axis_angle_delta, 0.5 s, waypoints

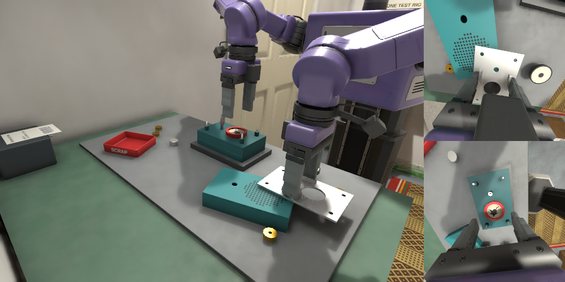R 495 -37 137, 1 -1 -100, -96 -27 -1, 72. L 517 200 64, 0 -1 -100, -96 -28 0, 67. Base. Camera 866 448 325, -47 -78 -42, -86 51 2

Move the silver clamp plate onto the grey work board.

right position: -0.2 -0.5 0.1; rotation: 0.94 -0.04 0.34 0.3
left position: 0.2 0.6 -2.2; rotation: -0.29 -0.96 -0.06 0.7; gripper: 5.6
base: 0.0 0.0 0.0
